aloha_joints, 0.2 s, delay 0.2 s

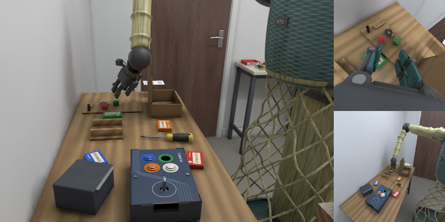R joints 111 29 25 111 -115 -71 -23, 682 -373 122, 21 -64 -74, -94 -33 2, 44. Torso joints 815. Base. Camera 894 747 495, -33 -86 -38, -94 35 3
[1.932, 0.515, 0.437, 1.944, -2.005, -1.240, -0.395, 0.39, 0.815, 0.000, 0.000, 0.000]

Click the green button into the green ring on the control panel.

[1.925, 0.591, 0.390, 1.832, -1.925, -1.277, -0.369, 0.39, 0.816, 0.000, 0.000, 0.000]
